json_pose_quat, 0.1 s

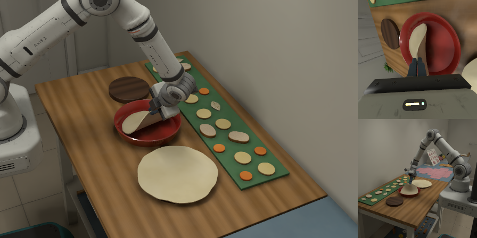R 545 10 97, -16 59 -79, 18 -77 -61, 3. Base. Camera 77 -1245 1125, 32 72 -62, 93 -37 5
{"arm": {"position": [0.545, 0.010, 0.097], "rotation": [0.319, -0.940, -0.114, 0.047], "gripper": 0.003}, "base": [0.000, 0.000, 0.000]}

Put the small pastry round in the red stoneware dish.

{"arm": {"position": [0.549, -0.003, 0.079], "rotation": [0.308, -0.943, -0.115, 0.042], "gripper": 0.005}}
